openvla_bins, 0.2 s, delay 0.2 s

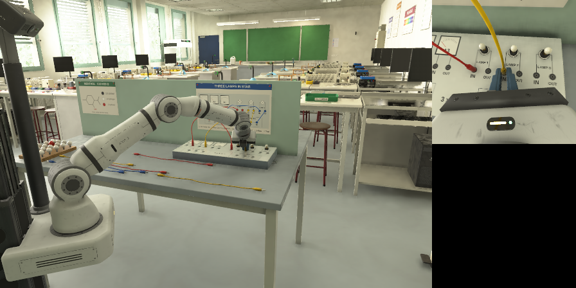R 148 18 1526, 16 53 83, 98 4 -21, 11. Base. Camera 525, -3 -96 -29

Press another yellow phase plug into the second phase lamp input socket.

128 123 126 127 128 128 55 128 128 128
